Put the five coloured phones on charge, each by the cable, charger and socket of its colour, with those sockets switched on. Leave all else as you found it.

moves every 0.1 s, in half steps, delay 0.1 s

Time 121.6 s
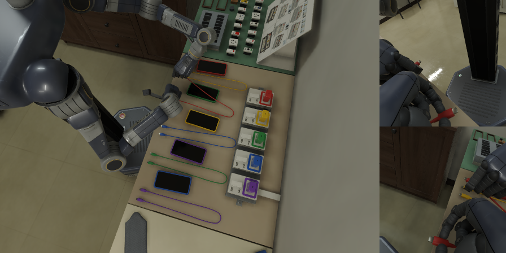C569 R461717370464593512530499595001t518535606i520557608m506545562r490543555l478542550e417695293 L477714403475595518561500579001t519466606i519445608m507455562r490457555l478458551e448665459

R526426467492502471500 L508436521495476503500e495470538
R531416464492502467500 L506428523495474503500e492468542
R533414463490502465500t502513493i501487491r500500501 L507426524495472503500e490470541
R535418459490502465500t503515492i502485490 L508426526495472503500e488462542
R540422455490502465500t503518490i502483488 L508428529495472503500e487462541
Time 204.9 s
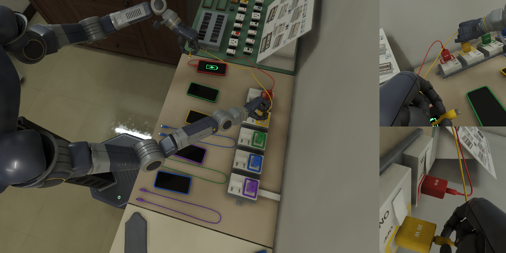C569 R575706343589540477529489595000t512537605i518557608m507544563r489542556l478542552e456679291 L493695413514591460407526527003t520467607i519445608m507454562r490457556l478458551e389668426

R498528490498500504500
hold
hold
R498528490500500500500
R496530488502500496500
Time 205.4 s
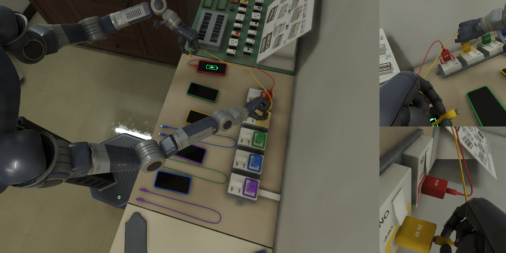C569 R575706343589540478529489595000t512537605i518557608m507544563r489542556l478542552e456679291 L493695413514591460407526527003t520467607i519445608m507454562r490457556l478458551e389668426

R496532488503500498500
R496534488503500501500
R498528490502500499500
R498524490501502497500
R495522489501504497500
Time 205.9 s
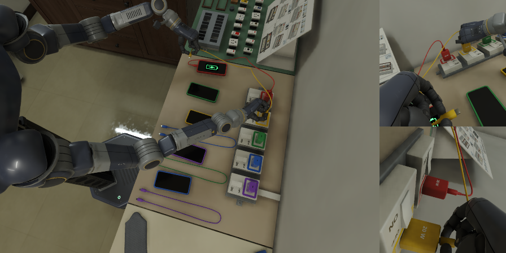C569 R575708343591537480528484595000t513538604i518557608m507544563r489542556l478542552e454681293 L494695413514591460407526527003t520467607i519445608m507454562r490457556l478458551e389668426

R494524487501504497500
R495524489498500501500
R495524489497498507500t508521487m500501500r500501499l500500499
hold
hold
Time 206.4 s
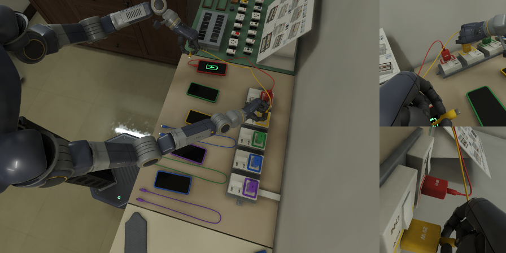C569 R575708343591536480528482594000t512539604i518557608m507545563r490543556l478542551e453681295 L493695413514591460407526527003t520467607i519445608m507454562r490457556l478458551e389668426

hold
hold
hold
R496520488
R496514488
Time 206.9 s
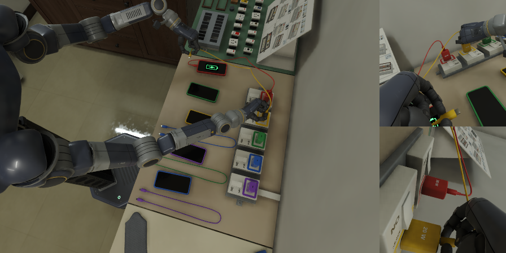C569 R575708343591536480528482594000t512539604i518557608m507545563r490543555l478542551e453681295 L493695413514591460407526527003t520467607i519445608m507454562r490457556l478458551e389668426

R496508488501500504500
R495504489t507516491i504481488
R495500489501500502500t502506498i501493497
R496498491t499500500i500500501
R496498491t499498500i500501500
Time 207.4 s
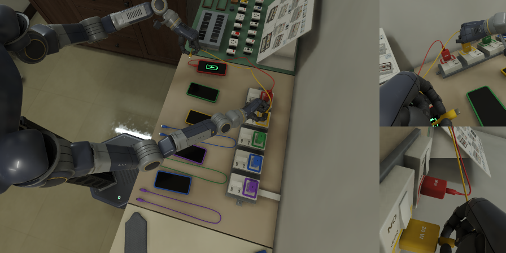C569 R575708343590538480528482594000t512538605i518558609m507545563r490543555l478542551e454681292 L494695413514591460407526527003t520467607i519445608m507454562r490457556l478458551e389668426

R498496494t500497499i500502499
R499496496500498500500t500496500i500502498
R501494497498498501500t503494501i500504498m500499505r500498504l501499504
R501484502492500503500t504496502m500498507r500499503l500499503
R499478503486500505500t504497501m500498507r500498507l501498506e526480482
